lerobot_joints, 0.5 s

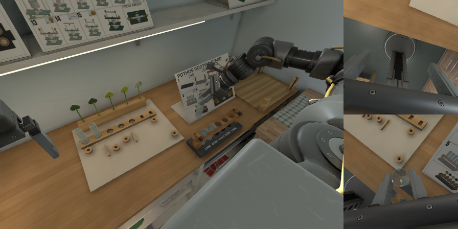R joints 100 92 -105 109 -52 14 -113, 444 -505 1144, 43 40 -81, 69 -73 0, 31. L joints 145 12 -113 121 -51 41 -157, 379 75 1349, 0 0 -100, 0 -100 0, 110. Torso joints 919. Base. Head -40 46. Camera 111 -52 1616, 53 -45 -72, -64 -77 0
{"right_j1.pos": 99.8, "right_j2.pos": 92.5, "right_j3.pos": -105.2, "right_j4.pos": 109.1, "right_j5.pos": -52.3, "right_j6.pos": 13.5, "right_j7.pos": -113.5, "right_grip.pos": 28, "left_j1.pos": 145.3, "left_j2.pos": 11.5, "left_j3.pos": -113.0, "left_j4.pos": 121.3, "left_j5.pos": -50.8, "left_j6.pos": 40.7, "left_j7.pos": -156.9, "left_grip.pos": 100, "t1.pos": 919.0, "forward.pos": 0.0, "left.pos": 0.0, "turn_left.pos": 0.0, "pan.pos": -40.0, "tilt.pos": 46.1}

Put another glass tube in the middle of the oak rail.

{"right_j1.pos": 100.9, "right_j2.pos": 101.1, "right_j3.pos": -110.0, "right_j4.pos": 99.1, "right_j5.pos": -55.8, "right_j6.pos": 22.5, "right_j7.pos": -133.2, "right_grip.pos": 20, "left_j1.pos": 145.0, "left_j2.pos": 11.5, "left_j3.pos": -113.1, "left_j4.pos": 121.3, "left_j5.pos": -50.8, "left_j6.pos": 40.4, "left_j7.pos": -156.9, "left_grip.pos": 100, "t1.pos": 920.6, "forward.pos": 0.0, "left.pos": 0.0, "turn_left.pos": 0.0, "pan.pos": -40.0, "tilt.pos": 46.1}
